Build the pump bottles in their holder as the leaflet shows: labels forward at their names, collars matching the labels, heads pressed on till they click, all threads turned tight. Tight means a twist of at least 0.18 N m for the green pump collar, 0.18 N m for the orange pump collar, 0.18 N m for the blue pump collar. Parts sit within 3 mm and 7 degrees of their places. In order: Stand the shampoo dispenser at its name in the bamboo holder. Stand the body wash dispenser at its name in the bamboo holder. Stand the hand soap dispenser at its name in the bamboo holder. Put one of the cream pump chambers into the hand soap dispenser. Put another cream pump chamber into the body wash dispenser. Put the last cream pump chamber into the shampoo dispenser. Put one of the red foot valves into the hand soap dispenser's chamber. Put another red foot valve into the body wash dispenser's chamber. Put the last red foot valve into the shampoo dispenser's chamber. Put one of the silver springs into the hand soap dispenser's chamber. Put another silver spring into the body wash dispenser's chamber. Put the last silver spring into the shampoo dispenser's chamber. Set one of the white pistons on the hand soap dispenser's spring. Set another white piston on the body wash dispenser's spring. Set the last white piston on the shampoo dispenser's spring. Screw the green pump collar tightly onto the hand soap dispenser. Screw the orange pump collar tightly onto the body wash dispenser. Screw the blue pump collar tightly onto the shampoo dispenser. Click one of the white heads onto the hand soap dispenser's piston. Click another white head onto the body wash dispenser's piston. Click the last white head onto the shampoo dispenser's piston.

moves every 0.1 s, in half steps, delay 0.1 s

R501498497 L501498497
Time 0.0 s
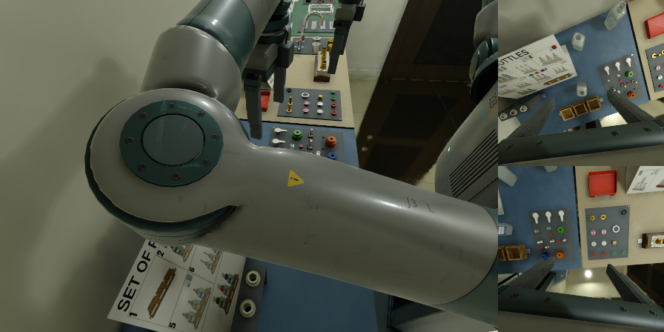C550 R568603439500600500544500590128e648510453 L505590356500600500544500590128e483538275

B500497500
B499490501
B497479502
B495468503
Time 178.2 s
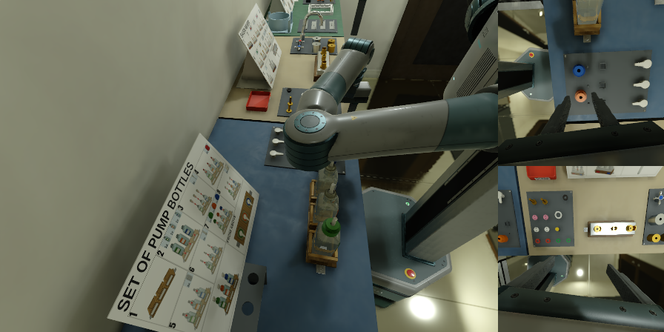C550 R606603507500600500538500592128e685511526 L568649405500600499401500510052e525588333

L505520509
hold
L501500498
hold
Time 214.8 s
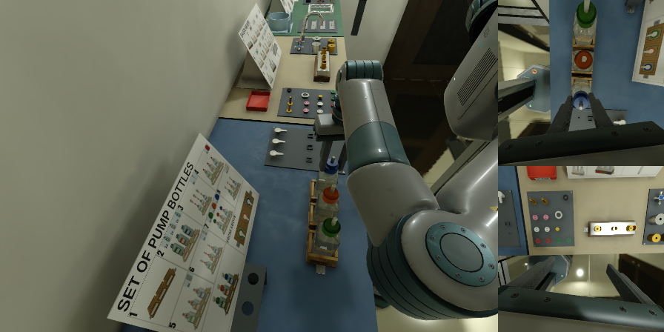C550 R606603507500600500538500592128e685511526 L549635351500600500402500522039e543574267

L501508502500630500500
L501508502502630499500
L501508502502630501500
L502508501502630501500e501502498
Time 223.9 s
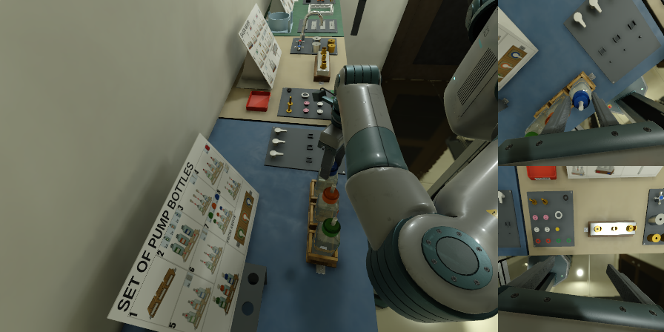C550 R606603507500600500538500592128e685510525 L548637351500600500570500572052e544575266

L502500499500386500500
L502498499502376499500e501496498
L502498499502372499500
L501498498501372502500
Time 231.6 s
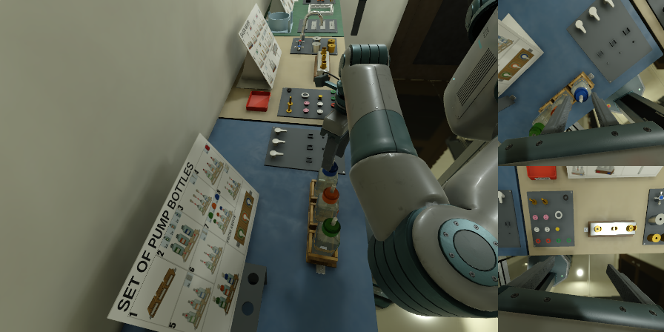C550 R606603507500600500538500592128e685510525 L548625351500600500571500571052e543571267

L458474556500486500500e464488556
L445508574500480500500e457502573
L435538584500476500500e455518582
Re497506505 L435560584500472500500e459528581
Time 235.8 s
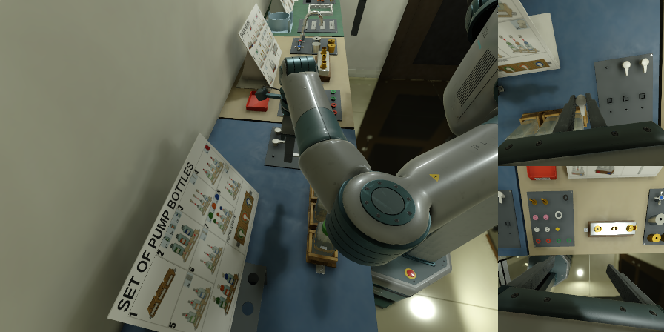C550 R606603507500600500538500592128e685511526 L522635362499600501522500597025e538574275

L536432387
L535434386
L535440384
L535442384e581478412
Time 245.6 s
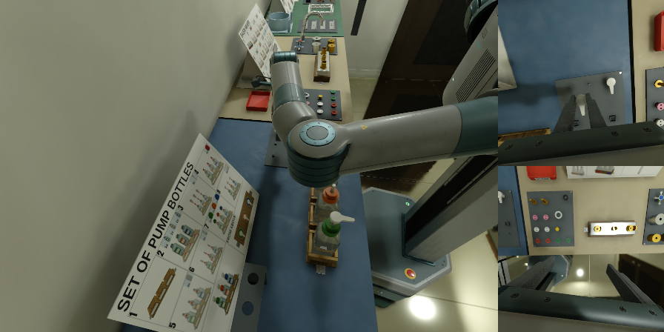C550 R606603507500600500538500592128e686511526 L519650402499600500523500597025e525582317

L536430396
L536430396499498498500e523460402
L536430394e530458402
L536430394
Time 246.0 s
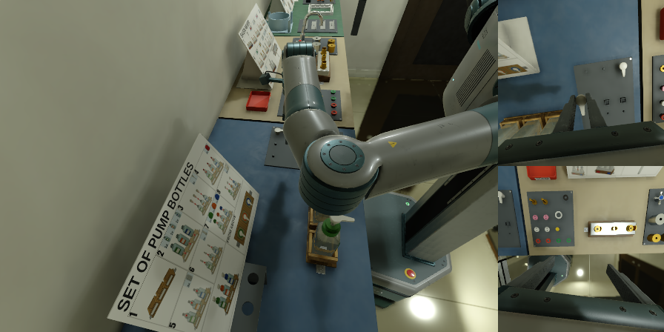C550 R606603507500600500538500592128e686511526 L525637384499600500523500597025e528576299

L538432393
L538434393
L537436391
L537440391
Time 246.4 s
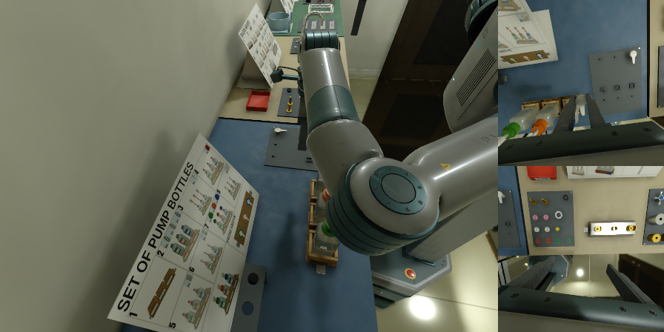C550 R606603507500600500538500592128e685511526 L532624363499600501522500597025e537568277

L538444389
L540450386
L538458389
L536466396
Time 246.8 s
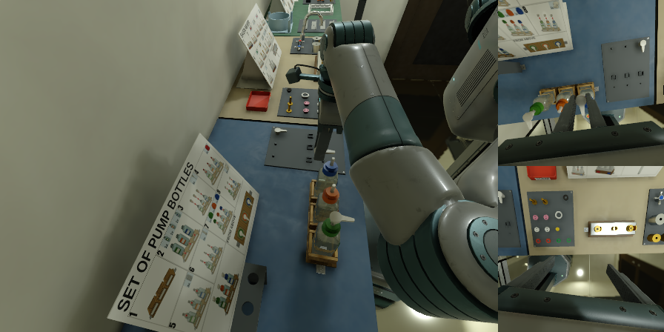C550 R606603507500600500538500592128e685511526 L538616346499600501522500597025e546566263

L530484416e564496433
L522506439
L513516465
L506514484
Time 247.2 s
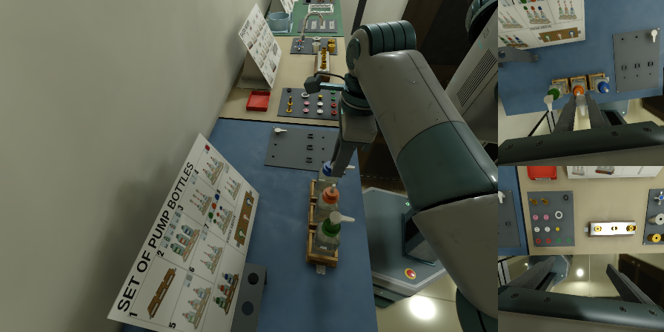C550 R606603507500600500538500592128e685511526 L543612331500600500522500597025e558566250

hold
hold
hold
L504498499
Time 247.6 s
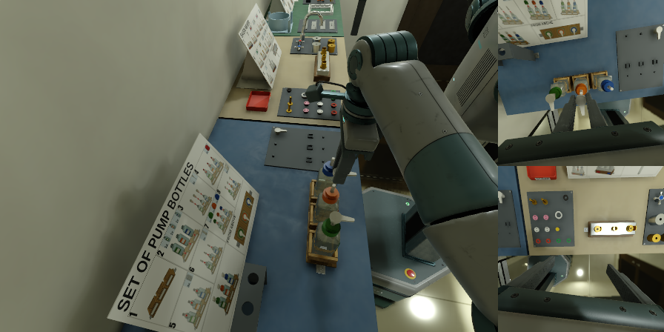C550 R606603507500600500538500592128e685511526 L543614329500600500522500597025e560567248

hold
L502504499
L502520499500502500500
L502536499
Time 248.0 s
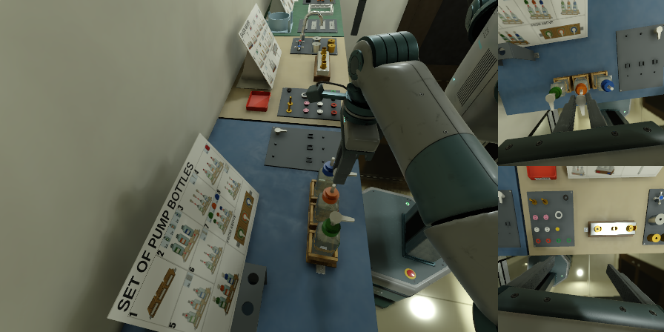C550 R606603507500600500538500592128e685511526 L543615329500600500522500597025e560567248

L502546499
L502544499501502502500
L502536499
L502528499
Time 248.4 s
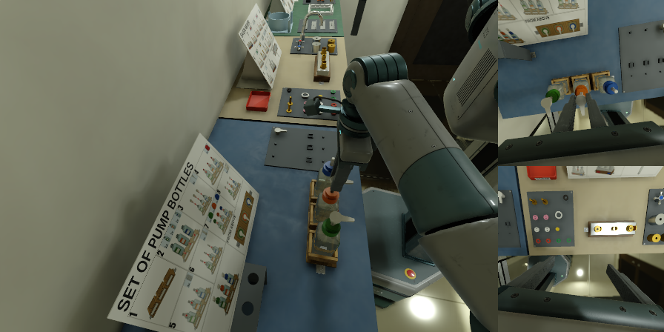C550 R606603507500600500538500592128e685511526 L543623329500600500524500597025e561570247

L502524499
L502524499
hold
hold
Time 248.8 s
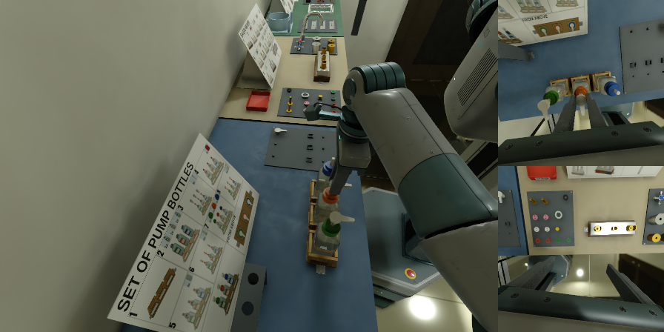C550 R606603507500600500538500592128e685511526 L543626329499600500524500597025e561571247

hold
hold
hold
L501510498499500498517
hold
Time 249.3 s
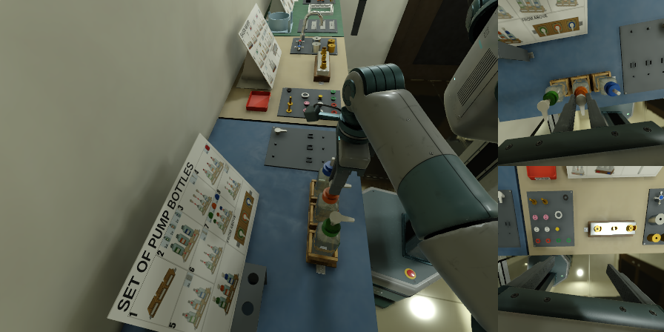C550 R606603507500600500538500592128e685511526 L543626329499600500524500597025e561571247

hold
hold
hold
L504494501
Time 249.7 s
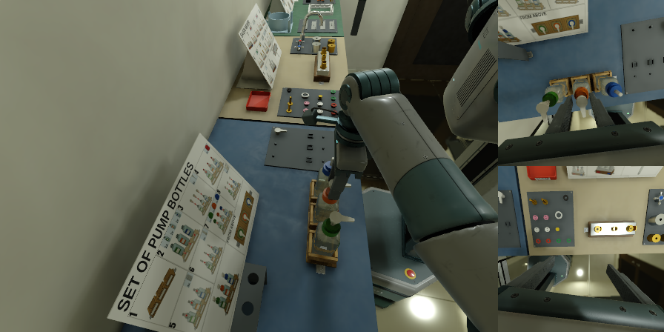C550 R606603507500600500538500592128e685511526 L543627329500600500524500597042e561572247

L502490499
L501474502
L500452506
L497446526
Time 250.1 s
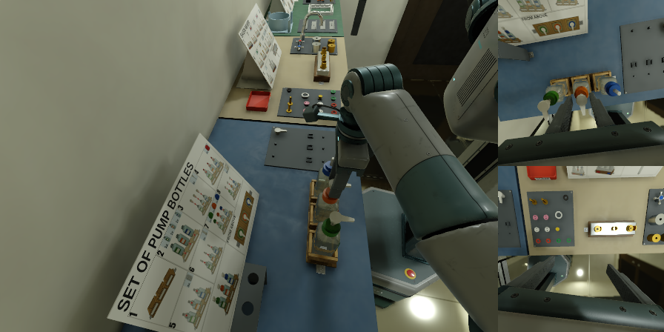C550 R606603507500600500538500592128e685511526 L543623329500600500524500597042e561570247

L491452548
L482472582
L476490609e411484601
L472510625e408492614
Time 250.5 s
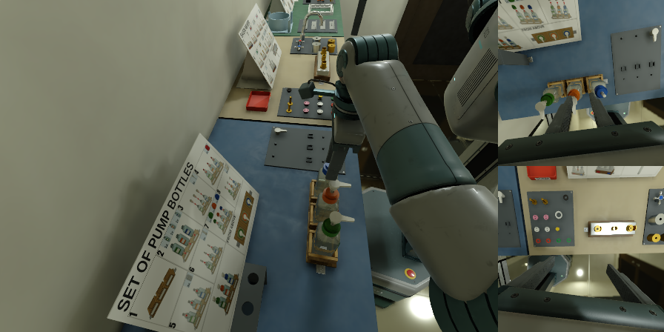C550 R606603507500600500538500592128e685511526 L540618341500600500524500597042e549568259

L472524627e417498616
L473538622e427512615
L475548620e437518612
L474554618
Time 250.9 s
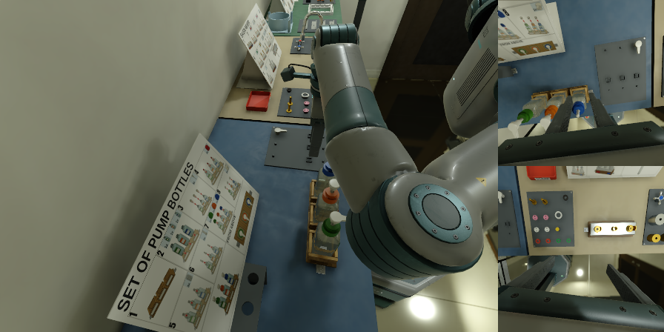C550 R606603507500600500538500592128e685511526 L536622361500600499524501597042e538567275

L474560618
L473560616502498501500
L473564616
L473562616
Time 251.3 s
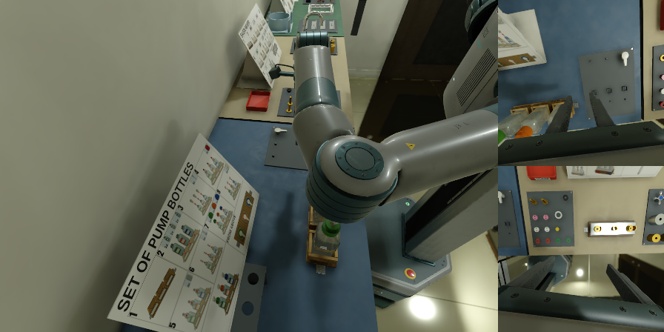C550 R606603507500600500538500592128e685511526 L531633382501600499523501597042e529572295

L473564614
L473564614
L473564614
L473564614e496532616
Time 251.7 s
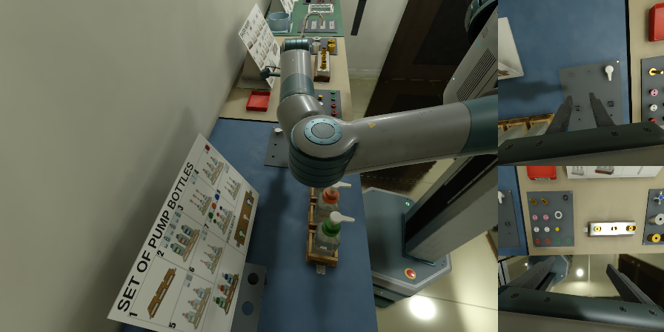C550 R606603507500600500538500592128e685511526 L525645405501600499523501597042e524580321

L472564612
L475570601
L478576588
L485576556
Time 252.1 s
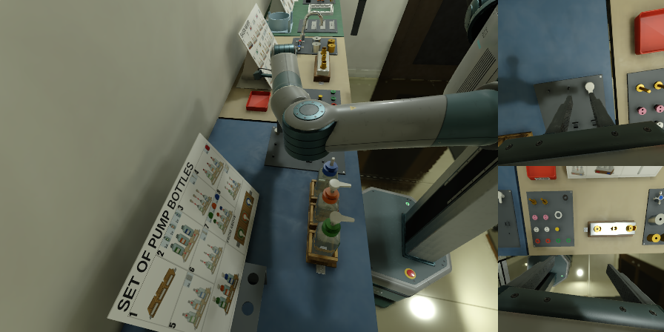C550 R606603507500600500538500592128e685511526 L521656422501600499523501597042e525584336

L491570528
L495550506
L498528499
hold
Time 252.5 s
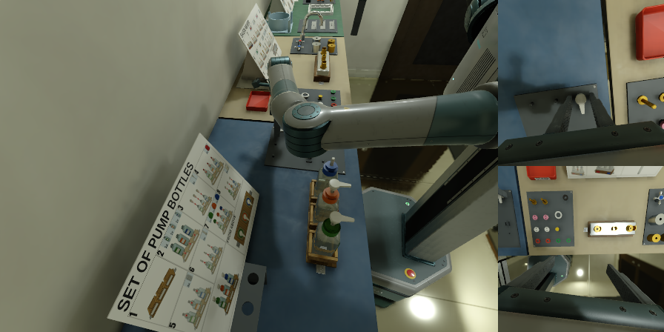C550 R606603507500600500538500592128e685511526 L520667428501600499523500597042e527591344

hold
hold
hold
hold
L501498498500500500460
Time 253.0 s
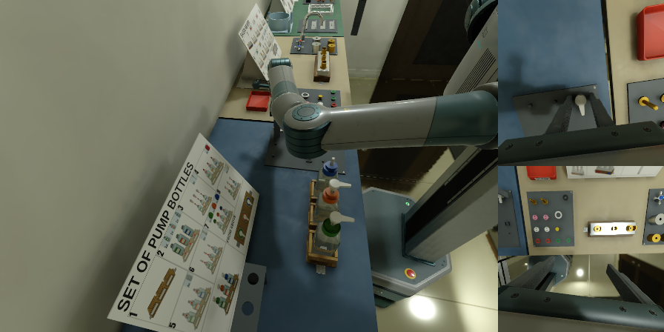C550 R606603507500600500538500592128e686511526 L520668428500600500523500597042e527592344

L501498498500500500460
L501498498500500500463
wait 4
L501496498
L501492498
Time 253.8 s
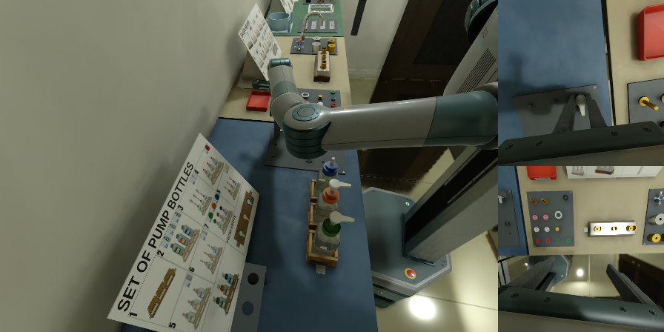C550 R606603507500600500538500592128e685511526 L520668428500600500523500597025e527592344

L503472495
L504448493
L511424472
L521412444
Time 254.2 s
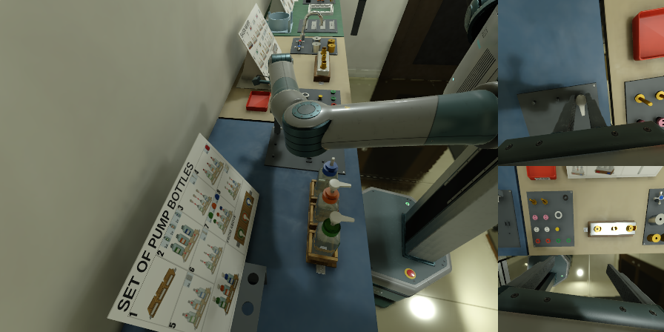C550 R606603507500600500538500592128e685511526 L520660427500600500523500597025e526588342

L530414416
L537420400
L541428390
L544432387
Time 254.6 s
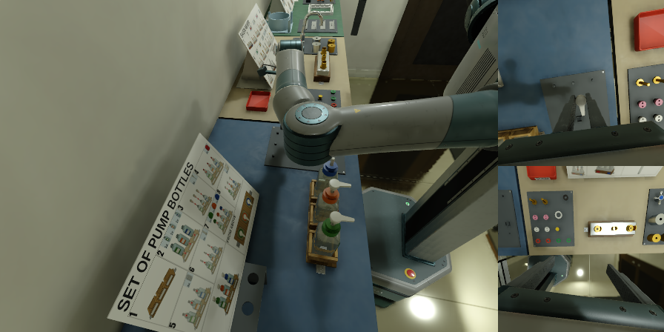C550 R606603507500600500538500592128e685511526 L525648414499600501523500597025e524582330

L542432388
L544432387
L544432387
L544432385
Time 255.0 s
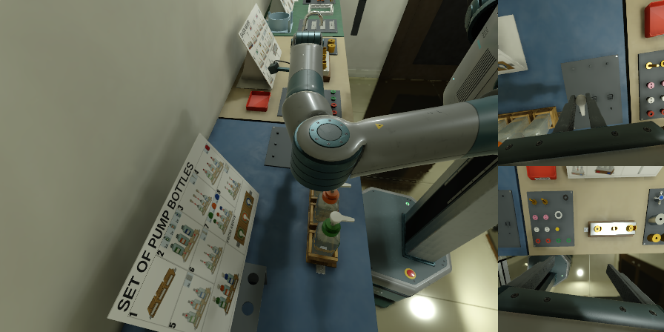C550 R606603507500600500538500592128e686511526 L532636394499600501523500597025e525576312

L542432386
L542432386e534460401
L542432388e539462397
L544432387e545464397
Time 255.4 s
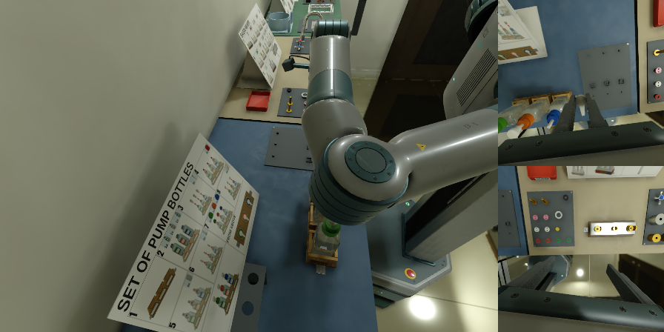C550 R606603507500600500538500592128e685511526 L540622372499600501523500597025e532567288

L541436392e549468402
L540444401e549476411
L533466420
L524492441
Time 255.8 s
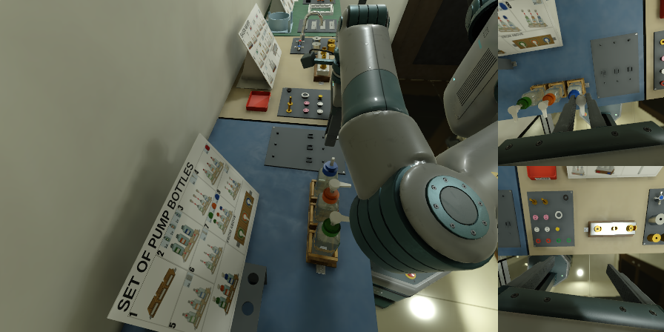C550 R606603507500600500538500592128e685511526 L546613356499600501523500597025e539563275

L515508464
L506510484
hold
hold
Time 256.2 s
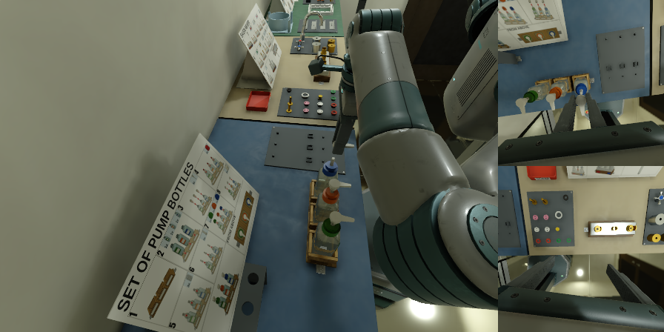C550 R606603507500600500538500592128e685511526 L548614351500600500523500597025e543564268

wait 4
L504500499
hold
hold
L502498499
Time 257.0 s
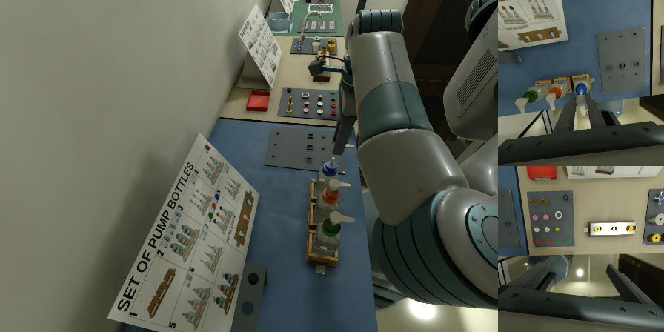C550 R606603507500600500538500592128e685511526 L549614351500600500523500597025e543564268

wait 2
L502516499
L500534500
L502546499500502500500
L500546500
